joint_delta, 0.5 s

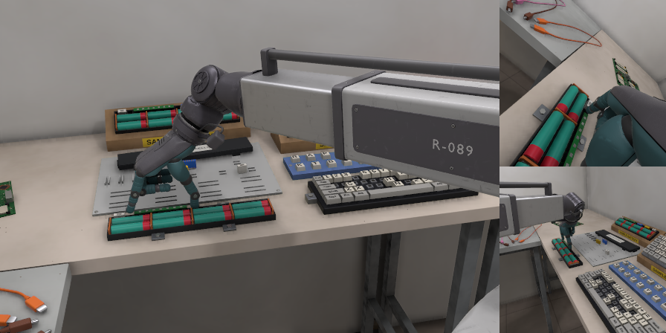R joints -15 84 162 34 -65 -66, 690 278 15, 1 1 -100, 32 95 1, 65, tips 15 -10 122, 16 103 119, 6 36 86, -9 31 77, -18 32 69. Torso joints 592. Base. Camera -117 513 494, 80 -41 -44, -47 -88 -4

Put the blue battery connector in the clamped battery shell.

R501513499497489507498t500502500i500498501m500500499r500500500l500500503 B500500500
